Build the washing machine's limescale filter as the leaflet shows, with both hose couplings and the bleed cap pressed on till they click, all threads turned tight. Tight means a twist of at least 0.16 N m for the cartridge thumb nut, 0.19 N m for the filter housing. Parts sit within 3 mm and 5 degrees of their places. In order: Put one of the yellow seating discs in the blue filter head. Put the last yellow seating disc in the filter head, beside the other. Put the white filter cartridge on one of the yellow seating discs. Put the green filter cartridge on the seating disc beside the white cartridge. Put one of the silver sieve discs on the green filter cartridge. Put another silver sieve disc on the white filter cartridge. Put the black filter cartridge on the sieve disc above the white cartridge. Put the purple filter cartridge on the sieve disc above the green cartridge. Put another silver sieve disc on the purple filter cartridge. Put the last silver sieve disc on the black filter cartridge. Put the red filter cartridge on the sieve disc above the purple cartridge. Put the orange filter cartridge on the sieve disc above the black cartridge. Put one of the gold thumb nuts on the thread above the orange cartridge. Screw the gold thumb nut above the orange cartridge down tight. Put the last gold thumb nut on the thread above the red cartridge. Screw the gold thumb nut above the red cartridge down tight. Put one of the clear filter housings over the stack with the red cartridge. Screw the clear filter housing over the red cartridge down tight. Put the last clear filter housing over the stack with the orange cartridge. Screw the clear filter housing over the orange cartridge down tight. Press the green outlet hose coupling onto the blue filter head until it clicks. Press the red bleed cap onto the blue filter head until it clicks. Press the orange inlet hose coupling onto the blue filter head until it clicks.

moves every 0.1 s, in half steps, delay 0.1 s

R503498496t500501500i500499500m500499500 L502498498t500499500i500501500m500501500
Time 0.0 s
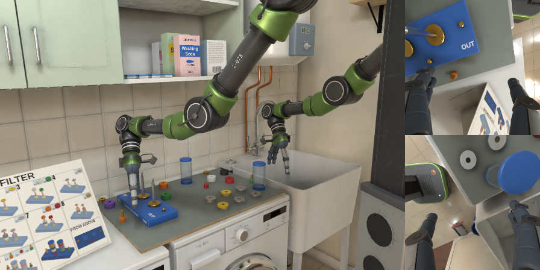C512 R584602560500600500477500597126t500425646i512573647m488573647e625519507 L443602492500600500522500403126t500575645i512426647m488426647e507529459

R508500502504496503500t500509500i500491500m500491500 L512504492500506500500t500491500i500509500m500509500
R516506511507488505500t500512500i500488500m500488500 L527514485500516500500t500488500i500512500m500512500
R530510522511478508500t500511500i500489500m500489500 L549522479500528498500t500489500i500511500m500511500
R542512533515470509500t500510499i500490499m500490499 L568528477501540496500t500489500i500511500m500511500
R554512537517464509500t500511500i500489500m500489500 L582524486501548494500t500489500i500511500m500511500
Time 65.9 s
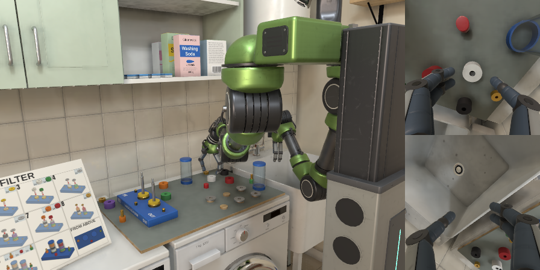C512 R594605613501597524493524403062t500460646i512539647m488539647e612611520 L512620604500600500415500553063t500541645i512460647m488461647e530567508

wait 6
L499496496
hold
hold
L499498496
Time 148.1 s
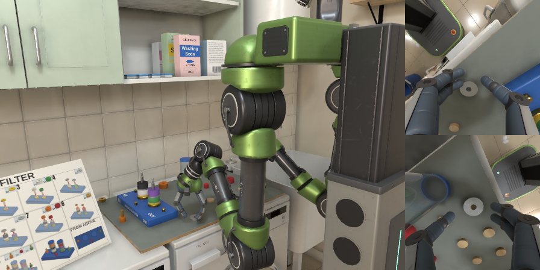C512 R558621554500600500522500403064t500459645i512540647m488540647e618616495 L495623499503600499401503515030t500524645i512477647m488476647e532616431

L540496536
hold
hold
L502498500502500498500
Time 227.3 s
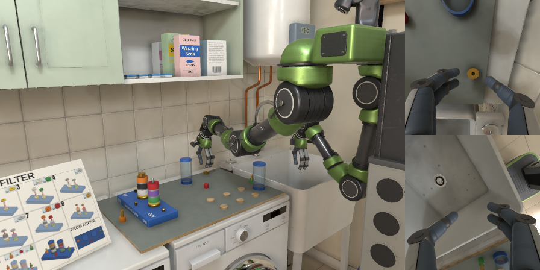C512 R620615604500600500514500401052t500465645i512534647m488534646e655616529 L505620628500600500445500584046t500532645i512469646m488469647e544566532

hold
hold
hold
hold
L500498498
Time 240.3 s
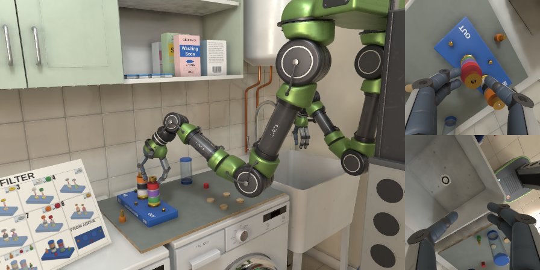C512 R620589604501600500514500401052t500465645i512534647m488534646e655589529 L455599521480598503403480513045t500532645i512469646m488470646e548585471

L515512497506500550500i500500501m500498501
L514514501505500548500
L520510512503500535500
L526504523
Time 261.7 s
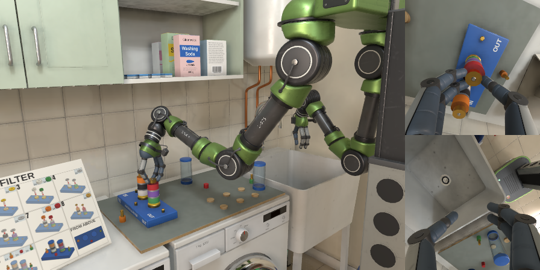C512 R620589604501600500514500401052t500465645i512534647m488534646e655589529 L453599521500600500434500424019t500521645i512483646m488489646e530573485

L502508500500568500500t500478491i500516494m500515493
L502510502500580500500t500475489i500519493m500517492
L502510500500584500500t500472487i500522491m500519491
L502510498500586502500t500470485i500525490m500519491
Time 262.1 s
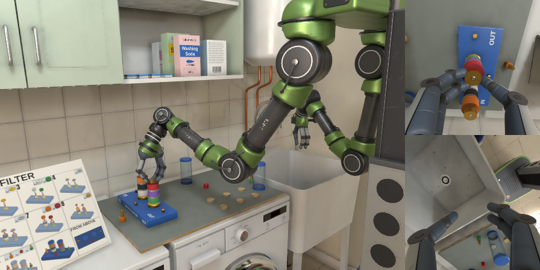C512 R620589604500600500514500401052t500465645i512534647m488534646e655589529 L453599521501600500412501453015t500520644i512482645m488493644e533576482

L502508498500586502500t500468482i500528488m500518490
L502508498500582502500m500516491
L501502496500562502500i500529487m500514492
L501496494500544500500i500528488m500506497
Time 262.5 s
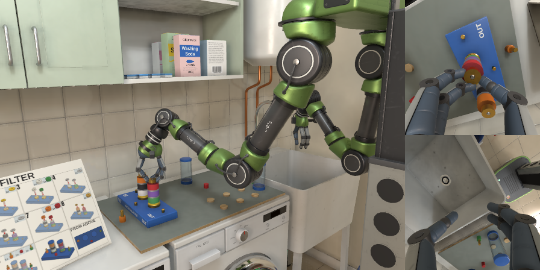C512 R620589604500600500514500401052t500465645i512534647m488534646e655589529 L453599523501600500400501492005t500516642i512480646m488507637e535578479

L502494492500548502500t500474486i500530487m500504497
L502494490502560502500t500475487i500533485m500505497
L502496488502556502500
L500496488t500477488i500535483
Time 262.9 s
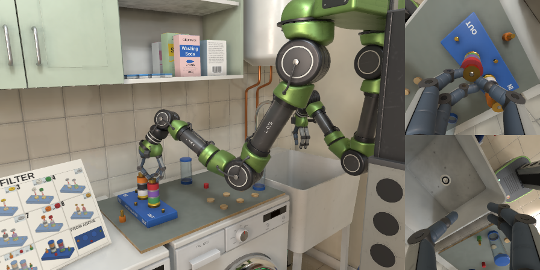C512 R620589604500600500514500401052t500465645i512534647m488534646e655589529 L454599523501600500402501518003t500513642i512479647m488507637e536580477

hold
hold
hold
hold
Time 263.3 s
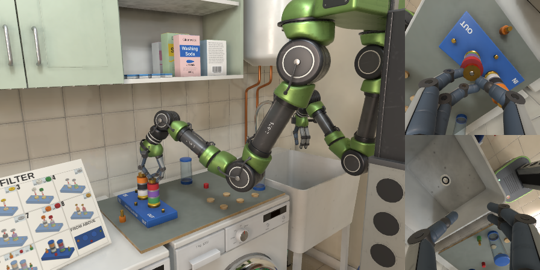C512 R620589604500600500514500401052t500465645i512534647m488534646e655589529 L454598523501600501403500525003t500513642i512479647m488507638e537580476

Lt500482492i500528489m500504498
L495494485498498502500t500494497i500510497m500501499
L495494483498478502500t500501500i500499500m500499500
L497494485498452500500t500502500i500498500m500498500
L496496487500432500500t500502500i500498500m500496501
L500498492500420500500t500502500i500497500m500495501
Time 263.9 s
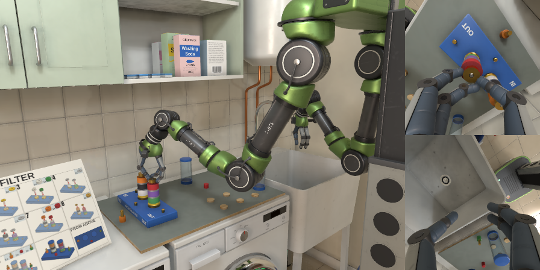C512 R620589604500600500514500401052t500465645i512534647m488534646e655589529 L453598522500600500401500512009t500517643i512476647m488506638e536579477

L502498492498414502500t500509501i500494499m500476506
L504498493498416502500t500512502i500495499m500469508
L504498493498436502500t500512502i500499499m500462508
Lt500504502i500502500m500463507
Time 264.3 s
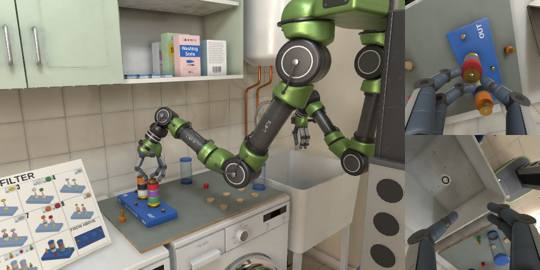C512 R620589604501600500514500401052t500465645i512534647m488534646e655589529 L453597522500600500405500470029t500527644i512471647m488490641e534577481

L503500496500482500500t500499501m500481503
L500498500m500500501
Lm500509500
Lm500510500
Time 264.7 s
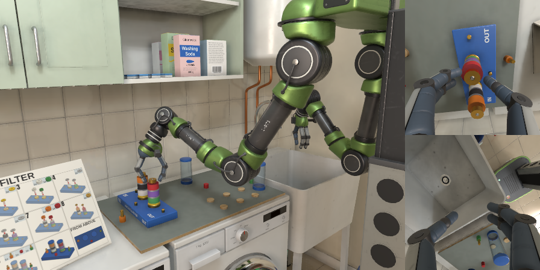C512 R620589604501600500514500401052t500465645i512534647m488534646e655589529 L453598521500600500409500459041t500528646i512473647m488466647e533577482

L502498498500496500500t500496500i500504500m500503500
L502500498500474500500t500495500i500505500m500505500
L503502496500450500500t500495500i500505500m500505500
L502502498500428500500t500495500i500505500
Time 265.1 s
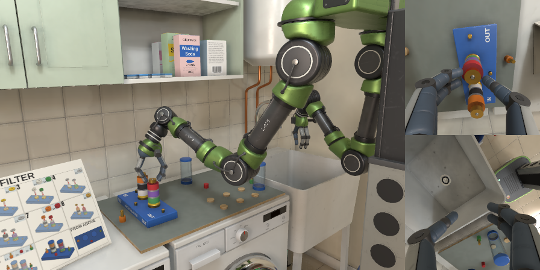C512 R620589604501600500514500401052t500465645i512534647m488534646e655589529 L453598521500600500411500454032t500524646i512477647m488473647e533576482

L502502498500422500500t500495500i500505500m500505500
L502500498500440500500t500499500i500505500m500505500
Li500501500m500505500
L504498499500484500500t500500499m500505500
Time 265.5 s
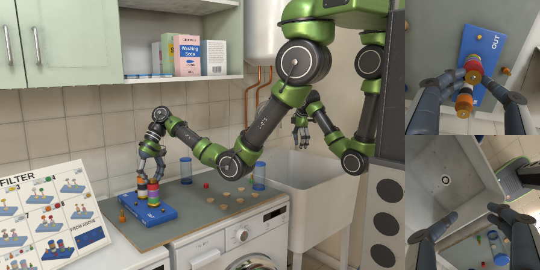C512 R620589604501600500514500401052t500465645i512534647m488534646e655589529 L453598521500600501433500426026t500523646i512481647m488479647e530573485

Li500499500m500505500
Lm500505500
L502498498m500505500
Lm500505500
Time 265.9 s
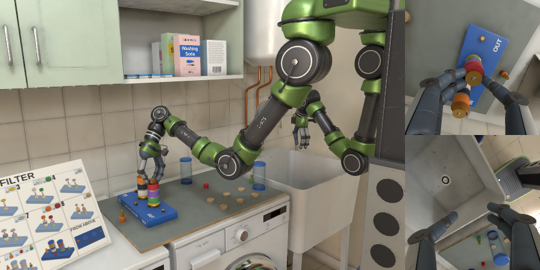C512 R620589604501600500514500401052t500465645i512534647m488534646e655589529 L453598521500600500436500423024t500524646i512480647m488484647e529573486

Lt500499500m500505500
Lm500505500
L502498498500504500500t500495499i500504499m500504499
L502504498500526500500t500485495i500512496m500510495
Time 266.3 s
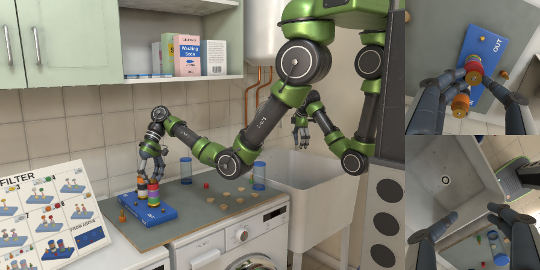C512 R620589604501600500514500401052t500465645i512534647m488534646e655589529 L453598521500600500436500423022t500524646i512480647m488488647e529573486

L502508500500550500500t500482493i500514495m500512494
L502510500500570500500t500481492i500513495m500513493
L502510500500582502500t500479491i500516494m500515493
L502510500500586502500t500476489i500519493m500516492
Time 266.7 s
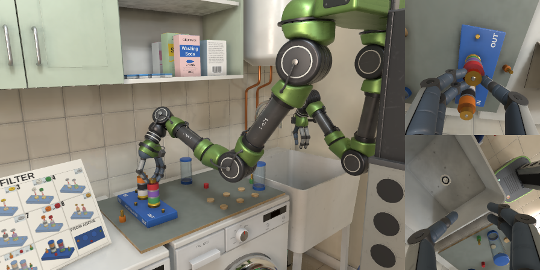C512 R620589604500600500514500401052t500465645i512534647m488534646e655589529 L453599521501600501417501445016t500521644i512482645m488492645e532575483

L502508498500588502500t500474487i500522491m500516492
L503508496500590502500t500471485i500524490m500515492
L503508494500590500500t500469483i500528488m500512494
L503508494500590502500t500470484i500530487m500506498
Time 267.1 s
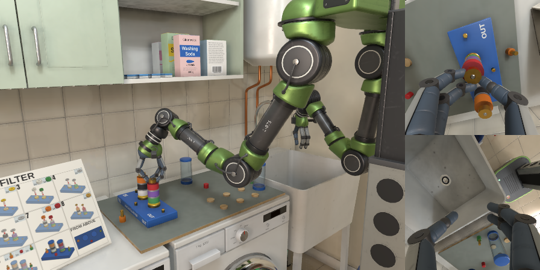C512 R620589604500600500514500401052t500465645i512534647m488534646e655589529 L453599522501600501401501487006t500517642i512480645m488505638e535578479

L504508493500586502500i500529489m500507496
L502502488500564502500i500529488m500507496
L499496485
L497494485
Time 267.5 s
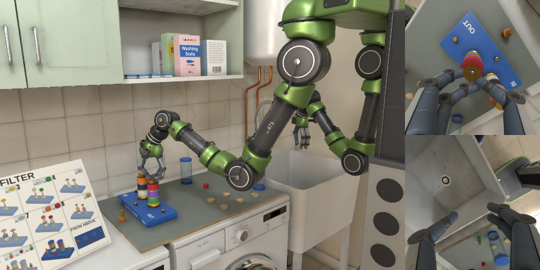C512 R621589604500600500514500401052t500465645i512534647m488534646e655589529 L454599524501600500403501524001t500512641i512480646m488507638e536580476

hold
L495496485500504502500
Lt500477487i500530487m500507496
hold
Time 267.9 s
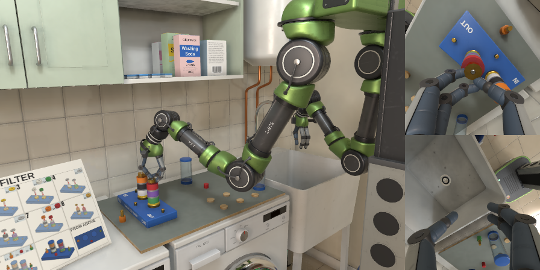C512 R620589604500600500514500401052t500465645i512534647m488534646e655589529 L454598523501600500403501526000t500510640i512482646m488507638e536580476

hold
L495498485t500478488i500529488m500508496
L495496485500496502500t500487493i500521492m500499500
L495496483500476502500t500504501i500505498m500481506
L493496482500450502500t500516504i500493500m500472507
L495496483498428500500t500518505i500491501m500475507
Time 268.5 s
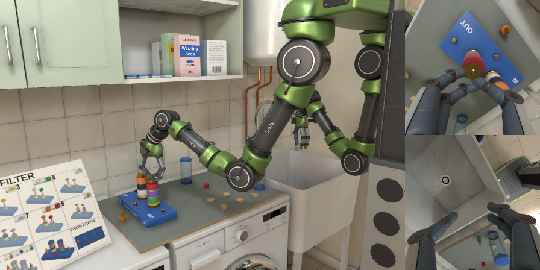C512 R620589604500600500514500401052t500465645i512534647m488534646e655589529 L454598523501600501402500521004t500512641i512482646m488499641e537580477

L495498483498416500500t500519505i500490501m500480504
L498498491500414500500t500510502
L500498498500416502500t500502500i500499500
L502496502500438502500t500498499
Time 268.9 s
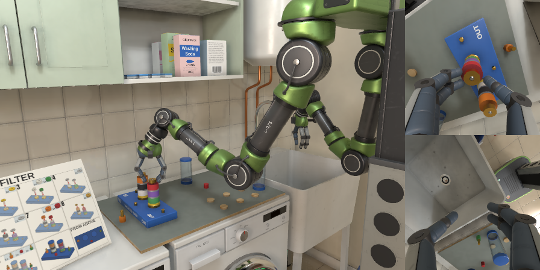C512 R620589603501600500514500401052t500465645i512534647m488534646e655589529 L453598520501600501402501479039t500530646i512472647m488476647e534578480

hold
Lt500498500
hold
hold
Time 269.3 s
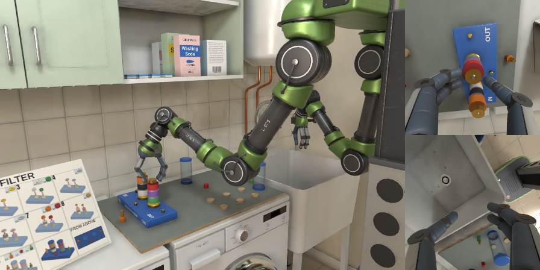C512 R620589604501600500514500401052t500465645i512534647m488534646e655589529 L453598521500600500409500459037t500528645i512473647m488474647e534577481

hold
L502502498500474500500t500496500i500505500m500504500
L502502498500448500500t500495500m500505500
L502502498500426500500t500495500i500505500m500505500
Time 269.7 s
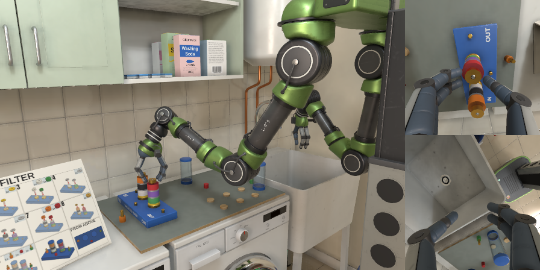C512 R620589604501600500514500401052t500465645i512534647m488534646e655589529 L453598521500600501411500454033t500526646i512475647m488475647e533576482

L502500498500422500500t500495500i500505500m500505500
L502500498498440500500t500500499i500505500m500505500
L505500497498464500500t500500499i500505500m500505500
Li500505500m500505500
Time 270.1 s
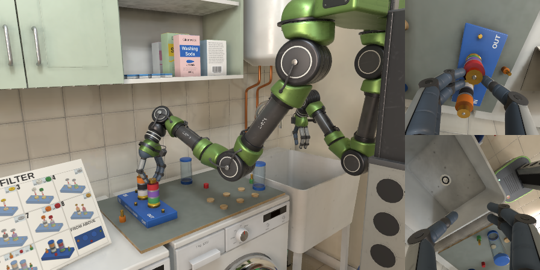C512 R620589604501600500514500401052t500465645i512534647m488534646e655589529 L453598521500600500433500426026t500524646i512481647m488481647e530573486

Li500505500m500505500
Lt500500501i500501500m500505500
Li500500499m500505500
Lm500505500
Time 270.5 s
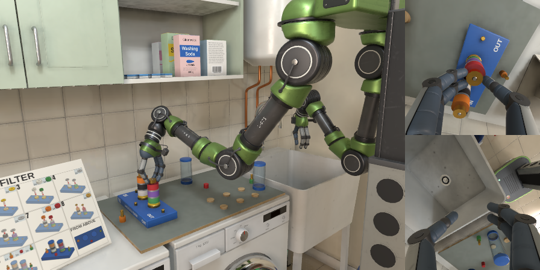C512 R620589604500600500514500401052t500465645i512534647m488534646e655589529 L454598521500600500437500423024t500526646i512483647m488487647e529573486

Lm500505500
Lt500500499m500503500
L502500498500504500500t500485495i500510497m500509496
L500504498500522500500t500474489i500518493m500517491
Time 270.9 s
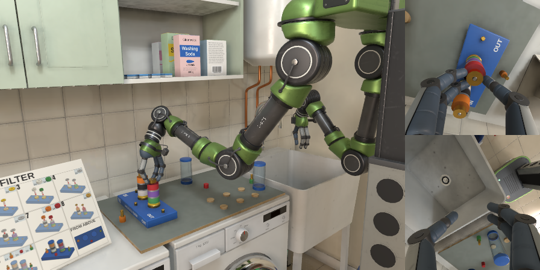C512 R620589604501600500514500401052t500465645i512534647m488534646e655589529 L454598521500600500436500423021t500525646i512483646m488490647e529573486

L500508498500542500500t500467484i500524490m500523487
L500510500500560500500t500471487i500521491m500520489
L502510500500570500500t500472487i500522491
L502510500500574500500t500469485i500525489m500522489
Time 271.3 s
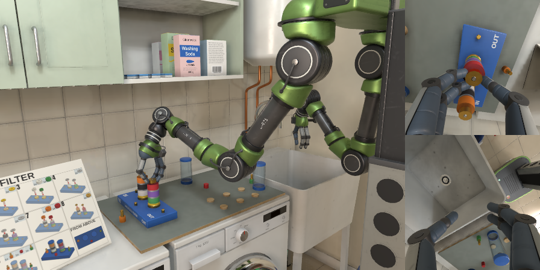C512 R620589604500600500514500401052t500465645i512534647m488534646e655589529 L453599521500600500419500441015t500521644i512483646m488494645e532575484

L502510498500576500500t500468483i500528486m500521488
L503510496500576502500m500516491
L503508496500574502500i500530485m500510494
L503502494500556502500i500532485m500499502
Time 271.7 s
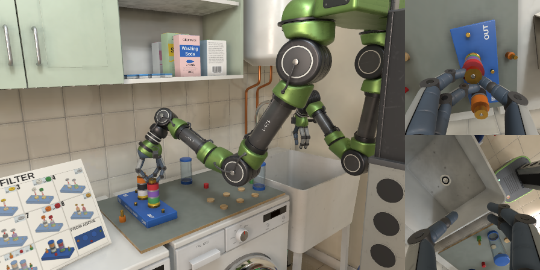C512 R620589604500600500514500401052t500465645i512534647m488534646e655589529 L453599522501600500403501476005t500518643i512481645m488509637e534578480

L503496494500540502500i500532486m500493505
L503494496500546502500t500473486i500534485m500505497
L504496493500560502500
L502496490500554502500t500477488i500535483m500509494
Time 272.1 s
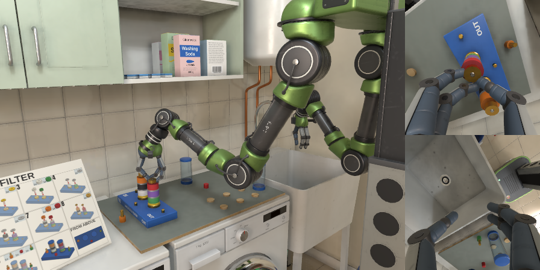C512 R620589604501600500514500401052t500465645i512534647m488534646e655589529 L453599523501600500400501500003t500514642i512480646m488508638e536579478

L500496490502538502500
Lt500477489i500536482
hold
L496498487
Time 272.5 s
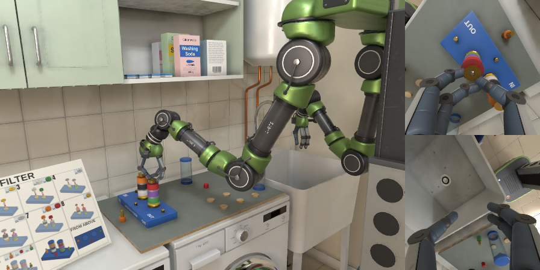C512 R620589604500600500514500401052t500465645i512534647m488534646e655589529 L454599523500600501401500516002t500514642i512480646m488508638e536580477

hold
Lt500478489i500537481
hold
Lt500483492i500529487m500506496
L496496487t500494498i500511497m500502499
L496496487498498500500t500501500i500499500m500499500
L496494487498478500500t500502500i500498500m500498500
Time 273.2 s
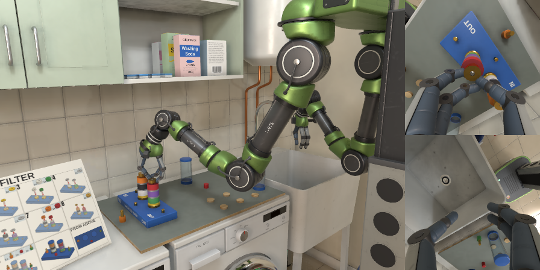C512 R620589604500600500514500401052t500465645i512534647m488534646e655589529 L454598523500600501401500516005t500515643i512479647m488508639e536580477

L496496487498456500500t500503499i500498499m500496500
L500496492500436502500t500503499i500498499m500495500
L501498494500426502500t500510501i500494499m500478505
L503498494498422502500t500513503i500493500m500467508
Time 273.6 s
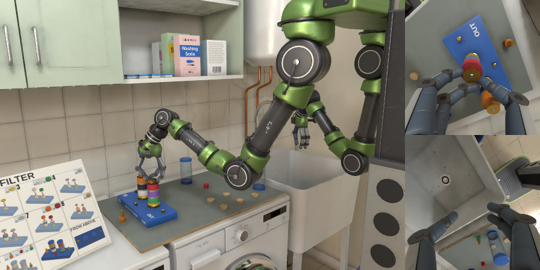C512 R620589604501600500514500401052t500465645i512534647m488534646e655589529 L453598521500600501401500489014t500521642i512475646m488504638e535579479

L503498494498424500500t500513503i500497500m500463509
L503502494498442500500t500504502i500502500m500462507
Lt500498501m500480503
Lt500496500m500499500
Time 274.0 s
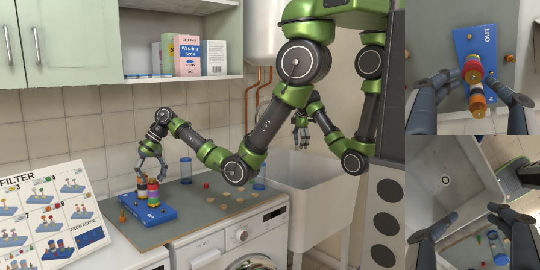C512 R620589604501600500514500401052t500465645i512534647m488534646e655589529 L453598521500600500409500458044t500530646i512473646m488465647e533577482

L502498500500494500500m500509500
hold
hold
L502500498500478500500t500496500i500504500m500503500
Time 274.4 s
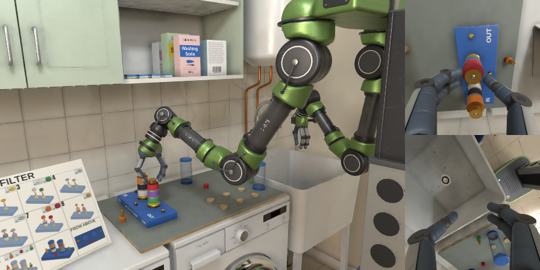C512 R620589604501600500514500401052t500465645i512534647m488534646e655589529 L453598521500600500411500455037t500528645i512474646m488473647e533576482

L503502496500454500500t500495500i500505500m500505500
L502502498500434500500m500505500
L502500498500428500500t500495500i500505500m500505500
L502498498500444500500t500501500i500505500m500505500
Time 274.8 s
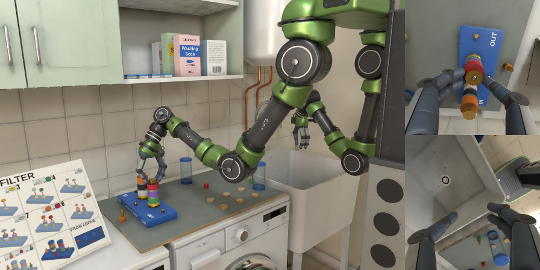C512 R620589604501600500514500401052t500465645i512534647m488534646e655589529 L453598521500600500426500433029t500524646i512479646m488477647e531574484

Lt500501500m500505500
Lt500500499i500505500m500505500
Lt500499500i500505500m500505500
Lt500499500i500502500m500505500
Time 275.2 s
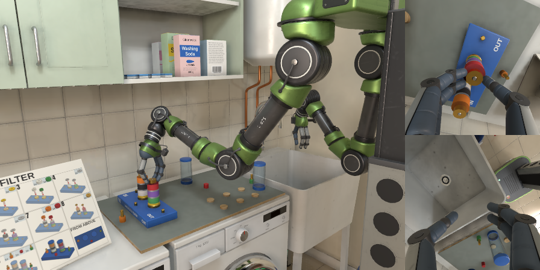C512 R620589604501600500514500401052t500465645i512534647m488534646e655589529 L453598521500600500436500423025t500525645i512483647m488483647e529573486

Li500499500m500505500
Lm500505500
Lm500505500
Lm500505500
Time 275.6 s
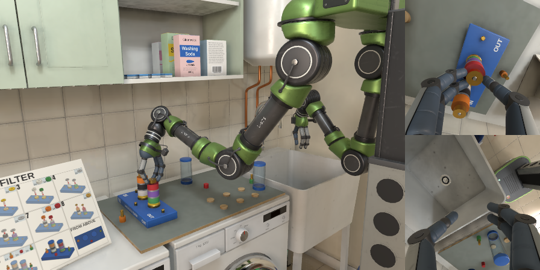C512 R620589604501600500514500401052t500465645i512534647m488534646e655589529 L453598521500600500436500423023t500525646i512482647m488489647e529573486

L502500498500504500500m500505500
L502504498500526500500t500493498i500505498m500505498
L502508498500550500500t500481493i500514495m500513494
L500512498500572500500t500470486i500522490m500520489
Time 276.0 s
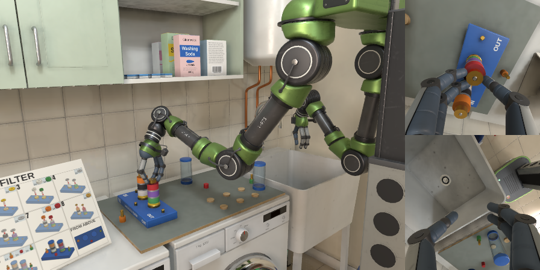C512 R620589604500600500514500401052t500465645i512534647m488534646e655589529 L453599521500600500429500429019t500524645i512483646m488491646e530574485

L500512500500582500500t500464481i500527487m500525486
L502510500500586502500t500466482m500523487
L502510500500588502500t500468483i500527488m500520489
L502510498500590502500i500528488m500518490
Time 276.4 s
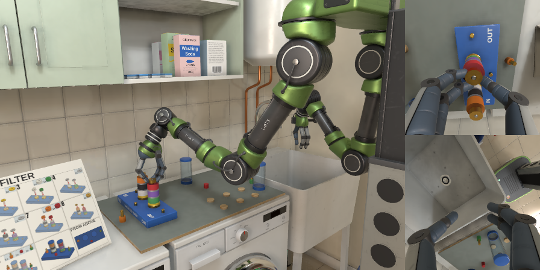C512 R620589604500600500514500401052t500465645i512534647m488534646e655589529 L453599522500600500406500465012t500520644i512483645m488499643e534577481

L500508498500590500500m500513492
L500508498502590500500i500527489m500509495
L501508496502586500500m500499501
L500502492502564502500t500474487i500530488m500506497
